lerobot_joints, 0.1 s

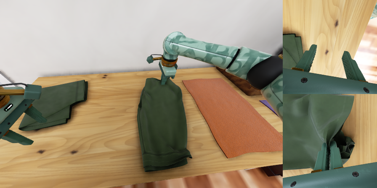R joints 105 30 -89 79 118 -103 -11, 634 -169 883, 12 2 -99, 99 4 12, 5. L joints 131 73 -100 137 146 -117 12, 369 289 952, 0 1 -100, -100 3 0, 55. Torso joints 202. Base. Head -6 46. Camera 209 -8 1236, 69 -7 -72, -10 -100 0
{"right_j1.pos": 105.4, "right_j2.pos": 29.8, "right_j3.pos": -89.1, "right_j4.pos": 78.7, "right_j5.pos": 118.1, "right_j6.pos": -103.4, "right_j7.pos": -10.9, "right_grip.pos": 5, "left_j1.pos": 131.1, "left_j2.pos": 73.4, "left_j3.pos": -99.6, "left_j4.pos": 137.2, "left_j5.pos": 145.7, "left_j6.pos": -117.3, "left_j7.pos": 11.5, "left_grip.pos": 50, "t1.pos": 202.3, "forward.pos": 0.0, "left.pos": 0.0, "turn_left.pos": 0.0, "pan.pos": -5.7, "tilt.pos": 45.8}

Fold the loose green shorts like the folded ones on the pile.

{"right_j1.pos": 107.8, "right_j2.pos": 32.9, "right_j3.pos": -89.8, "right_j4.pos": 86.2, "right_j5.pos": 119.9, "right_j6.pos": -104.7, "right_j7.pos": -5.4, "right_grip.pos": 0, "left_j1.pos": 131.1, "left_j2.pos": 73.4, "left_j3.pos": -99.6, "left_j4.pos": 137.3, "left_j5.pos": 145.7, "left_j6.pos": -117.3, "left_j7.pos": 11.6, "left_grip.pos": 50, "t1.pos": 202.3, "forward.pos": 0.0, "left.pos": 0.0, "turn_left.pos": 0.0, "pan.pos": -5.7, "tilt.pos": 45.7}
